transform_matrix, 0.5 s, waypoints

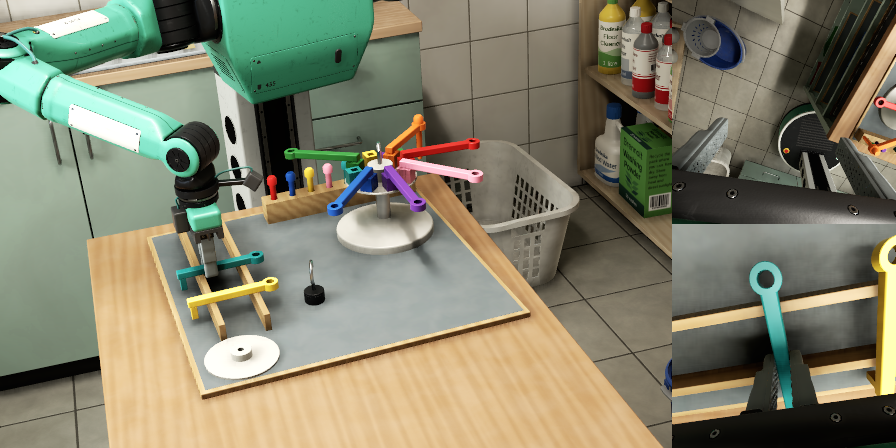R 556 -380 909, 1 0 -100, 99 -15 1, 13. L 568 347 1239, 0 0 -100, 0 -100 0, 110. Base. Camera 2109 -819 1794, -81 35 -46, 44 89 -9
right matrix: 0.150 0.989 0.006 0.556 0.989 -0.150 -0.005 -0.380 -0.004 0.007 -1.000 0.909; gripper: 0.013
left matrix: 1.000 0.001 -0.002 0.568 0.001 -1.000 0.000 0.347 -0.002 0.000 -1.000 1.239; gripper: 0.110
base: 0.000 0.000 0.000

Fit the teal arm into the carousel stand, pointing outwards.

right matrix: -0.034 0.999 0.008 0.554 0.999 0.034 -0.001 -0.366 -0.001 0.008 -1.000 0.955; gripper: 0.000
left matrix: 1.000 0.001 -0.001 0.568 0.001 -1.000 0.000 0.347 -0.001 0.000 -1.000 1.239
